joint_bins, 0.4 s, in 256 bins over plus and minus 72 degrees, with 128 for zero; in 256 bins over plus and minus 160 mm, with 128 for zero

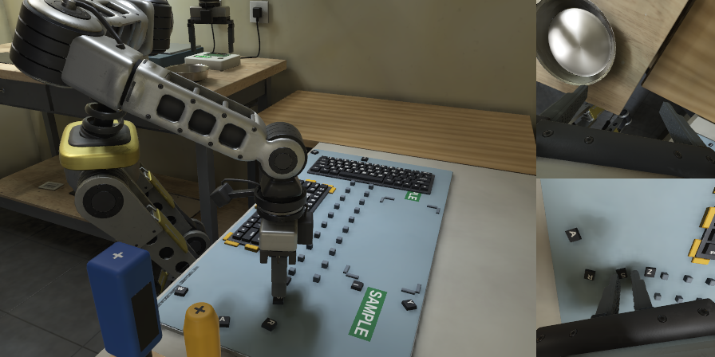R joints 81 116 -109 102 -91 63 7, 177 -582 38, 0 1 -100, 39 92 1, 18. L joints 132 87 -114 135 -75 101 -70, 279 316 237, 0 0 -100, 87 -50 0, 110. Torso joints 374. Base. Camera -3 -1070 452, 29 86 -43, 95 -32 0

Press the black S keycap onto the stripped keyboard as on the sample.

128 128 128 127 129 127 127 42 128 128 128 128 128 128 128 255 128 128 128 128
